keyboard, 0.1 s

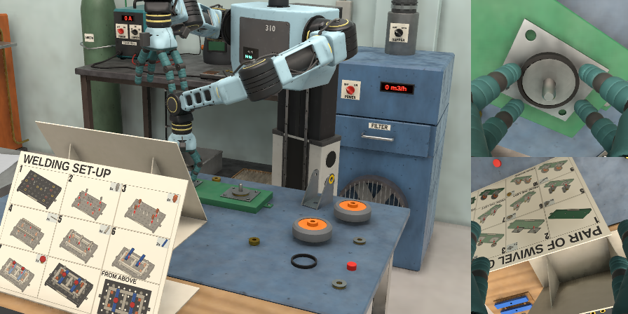R -179 311 1456, 0 100 0, 71 0 -70, 112, tips 19 -66 131, 19 66 131, -19 66 131, -19 -66 131. L -153 644 1703, 0 100 0, -100 0 -10, 48, tips 19 32 131, 19 -32 131, -19 -32 131, -19 32 131. Base. Camera 1495, 0 33 95, 100 -1 0

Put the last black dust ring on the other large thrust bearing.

L> d6 r6 s13 q2 l1 x5 thumb 0 -2 -1 index 0 3 -1 middle 0 3 -1 ring 0 -3 -1
